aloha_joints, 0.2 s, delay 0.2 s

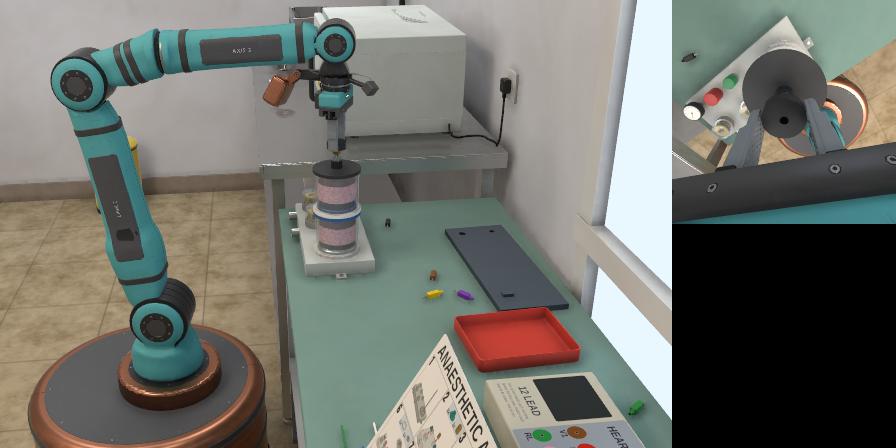R joints -5 -15 102 0 94 -165, 492 38 300, 0 0 -100, -17 -99 0, 43. Base. Camera 685 -1605 849, -11 90 -41, 99 11 -1
[-0.089, -0.267, 1.775, -0.002, 1.633, -2.880, 0.39, 0.000, 0.000, 0.000]

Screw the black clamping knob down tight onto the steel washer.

[-0.088, -0.268, 1.791, -0.002, 1.619, -2.882, 0.35, 0.000, 0.000, 0.000]
